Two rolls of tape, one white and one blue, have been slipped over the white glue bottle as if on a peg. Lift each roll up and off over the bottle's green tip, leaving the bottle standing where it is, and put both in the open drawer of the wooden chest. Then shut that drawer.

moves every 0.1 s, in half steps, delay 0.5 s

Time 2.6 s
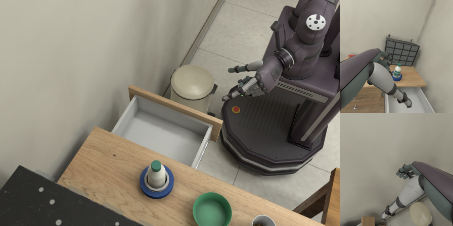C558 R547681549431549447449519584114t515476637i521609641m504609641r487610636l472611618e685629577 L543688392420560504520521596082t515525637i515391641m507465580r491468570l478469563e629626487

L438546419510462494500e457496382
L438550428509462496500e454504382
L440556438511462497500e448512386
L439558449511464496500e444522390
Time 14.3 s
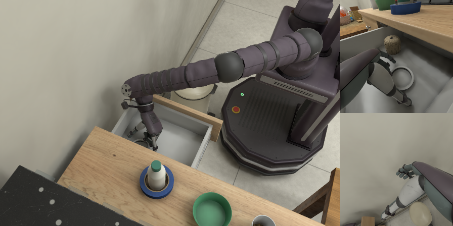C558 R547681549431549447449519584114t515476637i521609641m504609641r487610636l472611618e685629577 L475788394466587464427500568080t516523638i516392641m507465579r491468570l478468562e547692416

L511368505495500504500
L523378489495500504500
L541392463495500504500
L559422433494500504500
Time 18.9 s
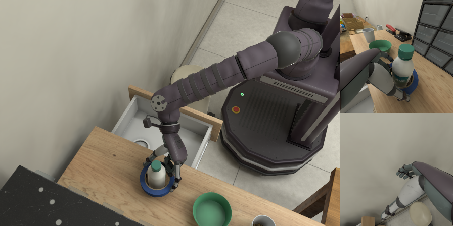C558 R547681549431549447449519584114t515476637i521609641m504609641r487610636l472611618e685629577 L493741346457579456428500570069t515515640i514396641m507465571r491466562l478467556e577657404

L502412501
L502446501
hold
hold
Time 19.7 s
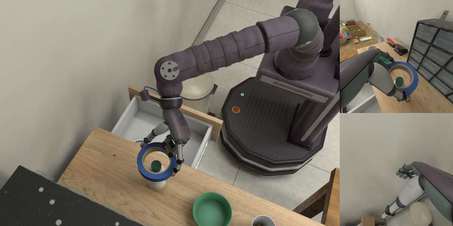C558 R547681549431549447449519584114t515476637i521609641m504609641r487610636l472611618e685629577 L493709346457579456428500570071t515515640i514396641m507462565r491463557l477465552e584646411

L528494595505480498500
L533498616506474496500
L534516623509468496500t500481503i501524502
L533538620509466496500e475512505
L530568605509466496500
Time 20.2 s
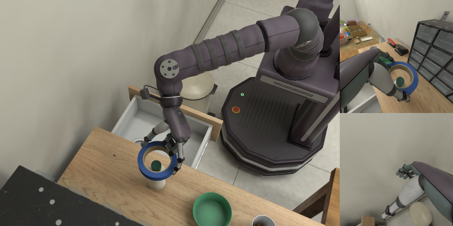C558 R547681548431549447449519584114t515476637i521609641m504609641r487610636l472611618e685629577 L495709350459579455426500568071t515515640i514396641m507462565r491463557l477465552e584645412

L527590592509468496500
L523606579510468494500
L521612573510468494500
L517618563509468496500
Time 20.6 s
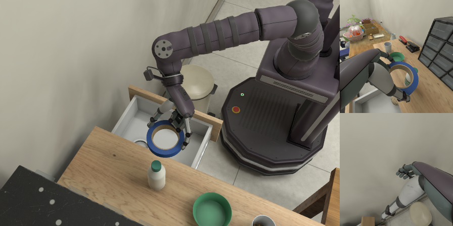C558 R547681549431549447449519584114t515476637i521609641m504609641r487610636l472611618e685629577 L500712370468582453416498554071t515515640i515396641m507462565r491463557l477465552e583643415

L516622553509468496500
L511626539509470496500
L507628526509470496500e445590476
L503630515508474497500e449594476
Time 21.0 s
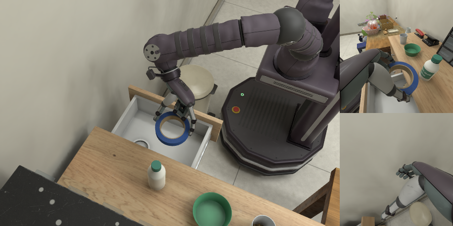C558 R547681549431549447449519584114t515476637i521609641m504609641r487610636l472611618e685629577 L505729384479585452407498537071t514515640i515396641m507462565r491463557l477465552e575651413

L504632506505480498500
L503630504503488499500
L504624502
L502604501
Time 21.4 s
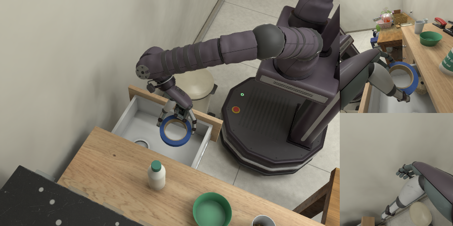C558 R547681549431549447449519584114t515476637i521609641m504609641r487610636l472611618e685629577 L507751392491588453402500519071t514515640i515396641m507462565r491463557l477465552e564664410

L502578501
L502554501
L502538501
L502522501
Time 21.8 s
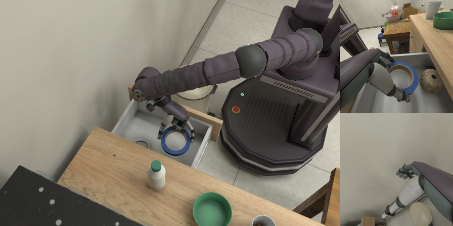C558 R547681549431549447449519584114t515476637i521609641m504609641r487610636l472611618e685629577 L508774393497589455400501509071t514515640i515396641m507462565r491463557l477465552e557680408

hold
hold
L502500501502500501500
hold
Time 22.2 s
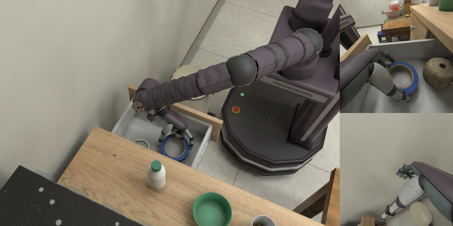C558 R547681549431549447449519584114t515476637i521609641m504609641r487610636l472611618e685629577 L508787393496589455400500509071t514515640i515396641m507462565r491463557l477465552e554687408

Lt501486503i500518502
L502496501t500495501i500506501
Lt500501500i500499500
Lt500503500i500497500
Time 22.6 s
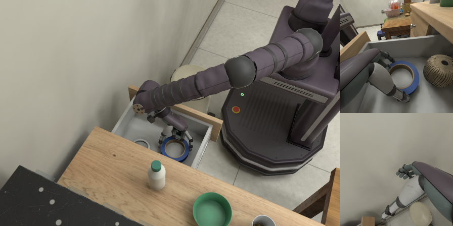C558 R547681549431549447449519584114t515476637i521609641m504609641r487610636l472611618e685629577 L507788393496589455400500509071t515515640i515396641m507462565r491463557l477465552e554688408

Lt500503500
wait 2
Lt500503499i500501500m500501502r500501502l500501502
L502492501i500500499m500501507r500502506l501502505
L502470501497502501500t500503499m500501507r500502506l501502505
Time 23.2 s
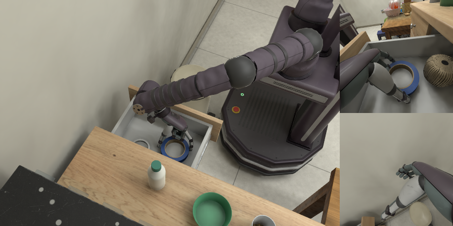C558 R547681549431549447449519584114t515476637i521609641m504609641r487610636l472611618e685629577 L508788393496589455400500509077t515519639i515393641m507462565r491463557l477465552e554688408

L502442501496504500500i500499500m500501507r500502506l501502505
L504410502495508502500m500501506r500502505l500501504
L504386502492510503500m500501505r500502505l500501503
L504374505492510503500m500501504l500500502e534418508
L504372509490510502500r500500502l500500502e536420514
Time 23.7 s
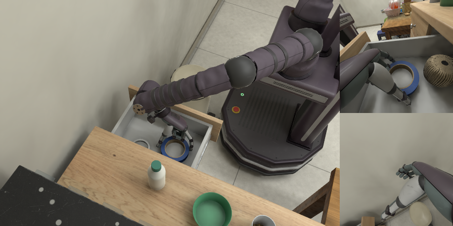C558 R547681549431549447449519584114t515476637i521609641m504609641r487610636l472611618e685629577 L508787393496589455400500509079t515522638i515393640m507464571r491465563l478467557e554687408

L508380529490512502500e532426521
L509394556490514502500r500500501e525432531
L515424590490514502500e511448535
L517454612490512502500
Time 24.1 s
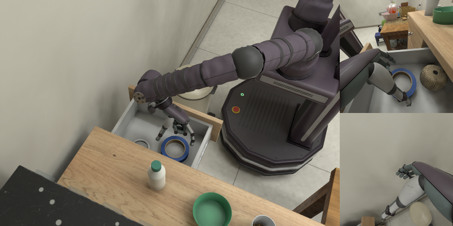C558 R547681549431549447449519584114t515476637i521609641m504609641r487610636l472611618e685629577 L507769393492587452401499515079t515523638i515392641m507465578r491468569l478468561e558674409

L520480624490510502500
L519494631490510502500
L519500631490510502500
L518508628492512503500e462506561
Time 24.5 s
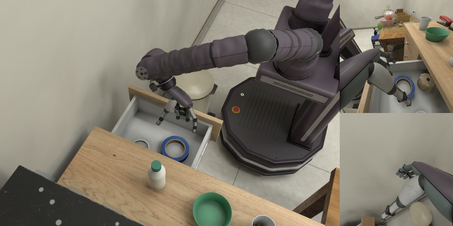C558 R547681549431549447449519584114t515476637i521609641m504609641r487610636l472611618e685629577 L508751401487584448403499523079t515523638i515392641m507465579r491468570l478468562e563662413

L515532615489512503500e455520562
L512562596489514503500e448532568
L505592556489514503500e446546558
L499606520492512503500
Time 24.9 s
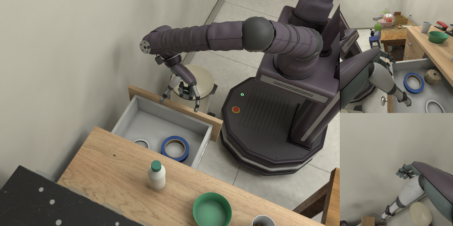C558 R547681549431549447449519584114t515476637i521609641m504609641r487610636l472611618e685629577 L511748423482581444404499529079t515523638i515392641m507465579r491468570l478468562e559661421

L498598495493510501500
L497576487
L497542492497504501500
L499518497
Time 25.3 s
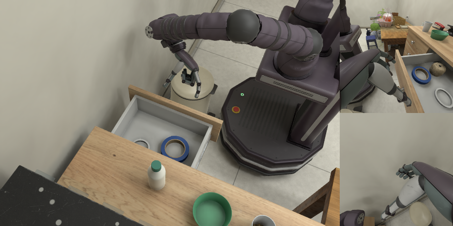C558 R547681549431549447449519584114t515476637i521609641m504609641r487610636l472611618e685629577 L513757440476577440407499537079t515523638i515392641m507465579r491468570l478468562e551665432

hold
hold
hold
L495498484
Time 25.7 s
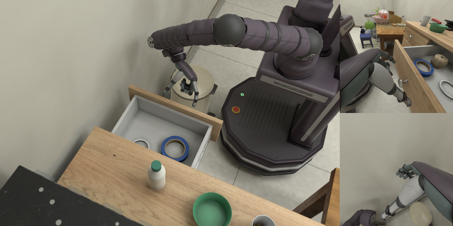C558 R547681549431549447449519584114t515476637i521609641m504609641r487610636l472611618e685629577 L512772439473574439409501541079t515523638i515392641m507465579r491468570l478468562e545674435

L488498467
L481498454
L478498451
L474498440
L468498426i501500500
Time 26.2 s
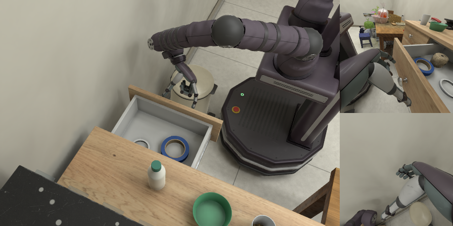C558 R547681549431549447449519584114t515476637i521609641m504609641r487610636l472611618e685629577 L511772438473574439409500541079t515523638i515392641m507465579r491468570l478468562e545674435

L460500403499502502500t503501500
L456500392t505501500
R501498498 L455500390t506501500i506503501
L455500390t506501500i507503502
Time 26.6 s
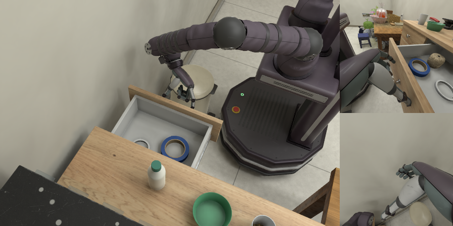C558 R547681549431549447449520584114t515476637i521609641m504609641r487610636l472611618e685629577 L508772432473575439409501541080t512523638i511391640m507465579r491468570l478468562e546674433

L453500389t507501500i508503502e508518466
R503498499 L453500389t507501500i508503502
L452500391i508503502
L454498391t506501500i508504501
